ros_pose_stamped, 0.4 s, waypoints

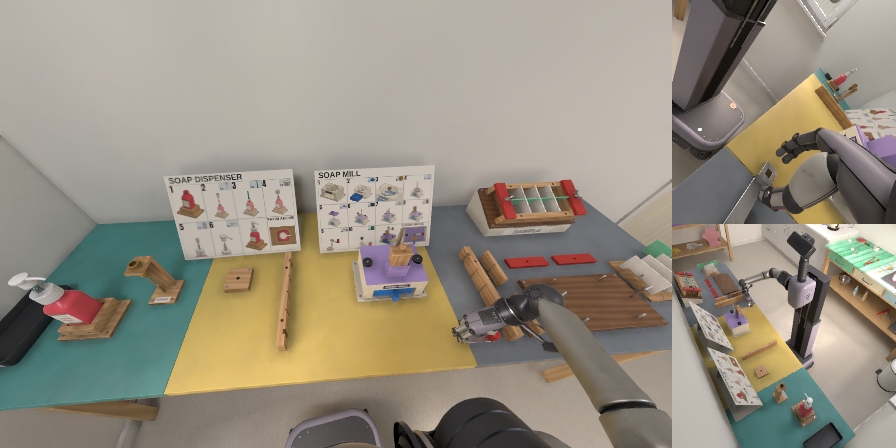R 258 -414 33, -1 0 -100, 14 99 0, 40, tips 12 13 104, 20 66 106, 6 66 105, -9 34 56. Base. Head -12 46. Camera 128 -19 683, 68 -14 -72, -20 -98 0
pose: {position: {x: 0.2581, y: -0.4136, z: 0.0333}, orientation: {x: -0.070, y: -0.998, z: -0.001, w: 0.003}}
gripper: {position: 0.0401}
thumb: {thumb_x: 0.0122, thumb_y: 0.0131, thumb_z: 0.1045}
index: {index_x: 0.0200, index_y: 0.0655, index_z: 0.1057}
middle: {middle_x: 0.0056, middle_y: 0.0660, middle_z: 0.1054}
ring: {ring_x: -0.0086, ring_y: 0.0339, ring_z: 0.0555}
base: {forward: 0.0000, left: 0.0000, turn_left: 0.000}
head: {pan: -0.202, tilt: 0.800}

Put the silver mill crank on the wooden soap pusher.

pose: {position: {x: 0.2581, y: -0.4136, z: 0.0167}, orientation: {x: -0.074, y: -0.997, z: -0.001, w: 0.002}}
gripper: {position: 0.0404}
thumb: {thumb_x: 0.0124, thumb_y: 0.0128, thumb_z: 0.1045}
index: {index_x: 0.0200, index_y: 0.0657, index_z: 0.1057}
middle: {middle_x: 0.0055, middle_y: 0.0661, middle_z: 0.1053}
ring: {ring_x: -0.0087, ring_y: 0.0339, ring_z: 0.0556}
base: {forward: 0.0000, left: 0.0002, turn_left: 0.000}
